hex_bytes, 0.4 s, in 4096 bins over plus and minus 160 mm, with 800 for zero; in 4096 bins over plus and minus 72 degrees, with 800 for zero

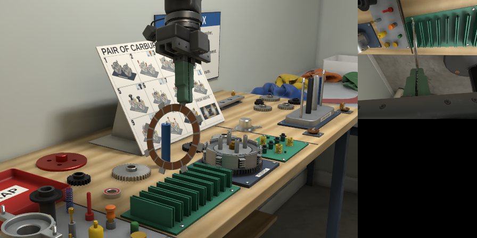R 13 181 846, 3 90 -43, 60 33 73, 2. Base. Camera 394, 0 26 97, 100 -1 0

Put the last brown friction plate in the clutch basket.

865CEC72AADE795886FEE800800800
